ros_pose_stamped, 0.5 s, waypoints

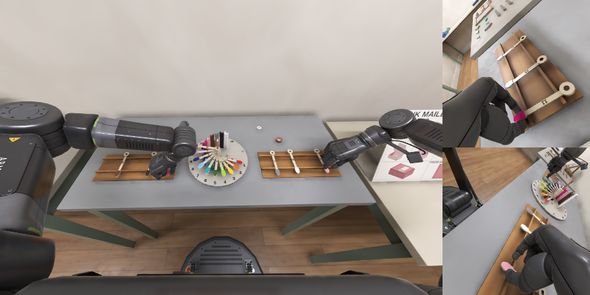R 393 -428 899, 0 0 -100, -9 100 0, 9, tips 15 30 124, 15 64 126, 6 43 74, -10 40 66, -22 39 60. L 383 210 877, 0 0 -100, 2 -100 0, 3, tips 15 -33 124, 16 -58 125, 6 -44 67, -9 -40 59, -20 -38 55. Base. Head 0 49. Camera 86 -2 1390, 64 0 -77, 0 -100 0
right_pose: {position: {x: 0.3932, y: -0.4283, z: 0.8987}, orientation: {x: -0.043, y: 0.999, z: 0.001, w: 0.002}}
right_gripper: {position: 0.0088}
right_thumb: {thumb_x: 0.0148, thumb_y: 0.0297, thumb_z: 0.1243}
right_index: {index_x: 0.0151, index_y: 0.0638, index_z: 0.1256}
right_middle: {middle_x: 0.0063, middle_y: 0.0432, middle_z: 0.0741}
right_ring: {ring_x: -0.0103, ring_y: 0.0402, ring_z: 0.0656}
right_little: {little_x: -0.0216, little_y: 0.0388, little_z: 0.0598}
left_pose: {position: {x: 0.3831, y: 0.2098, z: 0.8770}, orientation: {x: -1.000, y: -0.011, z: 0.001, w: 0.002}}
left_gripper: {position: 0.0034}
left_thumb: {thumb_x: 0.0149, thumb_y: -0.0328, thumb_z: 0.1237}
left_index: {index_x: 0.0158, index_y: -0.0582, index_z: 0.1250}
left_middle: {middle_x: 0.0065, middle_y: -0.0442, middle_z: 0.0671}
left_ring: {ring_x: -0.0093, ring_y: -0.0399, ring_z: 0.0589}
left_little: {little_x: -0.0199, little_y: -0.0380, little_z: 0.0552}
base: {forward: 0.0000, left: 0.0000, turn_left: 0.000}
head: {pan: -0.003, tilt: 0.849}

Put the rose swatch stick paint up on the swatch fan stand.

right_pose: {position: {x: 0.3931, y: -0.4285, z: 0.8986}, orientation: {x: -0.043, y: 0.999, z: 0.001, w: 0.002}}
right_thumb: {thumb_x: 0.0149, thumb_y: 0.0302, thumb_z: 0.1244}
right_index: {index_x: 0.0148, index_y: 0.0636, index_z: 0.1255}
right_middle: {middle_x: 0.0061, middle_y: 0.0434, middle_z: 0.0735}
right_ring: {ring_x: -0.0104, ring_y: 0.0404, ring_z: 0.0656}
right_little: {little_x: -0.0213, little_y: 0.0384, little_z: 0.0593}
left_pose: {position: {x: 0.3893, y: 0.2039, z: 0.9602}, orientation: {x: -0.976, y: 0.219, z: 0.001, w: 0.002}}
left_gripper: {position: 0.0000}
left_thumb: {thumb_x: 0.0160, thumb_y: -0.0440, thumb_z: 0.1203}
left_index: {index_x: 0.0178, index_y: -0.0481, index_z: 0.1217}
left_middle: {middle_x: 0.0064, middle_y: -0.0441, middle_z: 0.0674}
left_ring: {ring_x: -0.0095, ring_y: -0.0400, ring_z: 0.0587}
left_little: {little_x: -0.0195, little_y: -0.0386, little_z: 0.0550}
base: {forward: 0.0000, left: -0.0001, turn_left: 0.000}
head: {pan: -0.002, tilt: 0.846}
